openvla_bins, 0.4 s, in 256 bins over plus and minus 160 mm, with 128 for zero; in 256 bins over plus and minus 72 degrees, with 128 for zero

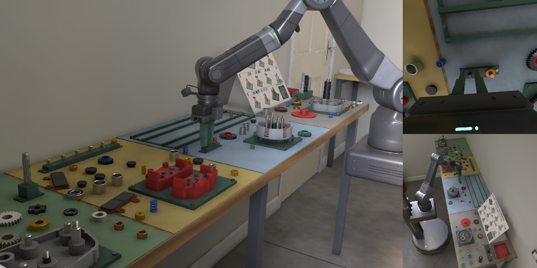R 17 22 1385, -3 96 27, 54 -21 81, 22. Base. Camera 1283, 3 -96 -27

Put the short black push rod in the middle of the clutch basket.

129 128 128 128 128 128 0 128 128 128
